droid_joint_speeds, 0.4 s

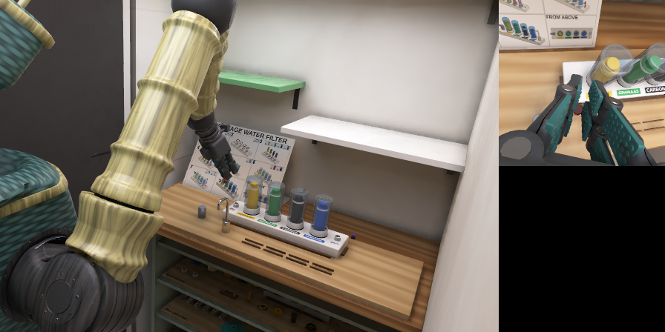R joints 151 2 24 106 -65 -38 93, 803 -86 1026, 51 -21 -83, -42 -91 -2, 12. Torso joints 523. Base. Camera -315 -625 1479, 87 36 -33, 41 -91 9

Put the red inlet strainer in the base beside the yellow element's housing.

[-0.30, -0.22, -0.27, -0.20, -0.24, 0.25, 0.24, 0.94, -0.002, 0.000, 0.000, 0.000]
